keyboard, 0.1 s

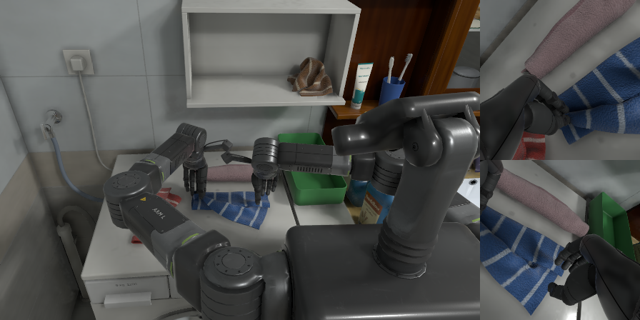R 78 715 826, -1 99 -12, 12 12 99, 31, tips 15 24 124, 21 70 125, 4 70 125, -13 70 122, -28 73 109. L -100 752 876, 2 92 -39, 0 -39 -92, 1, tips 16 -37 125, 21 -53 126, 5 -52 126, -12 -47 122, -27 -49 109. Base. Camera 786, 2 58 82, 100 -3 0

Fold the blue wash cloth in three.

R> a2 f1 s9 i1 e2 L> x1
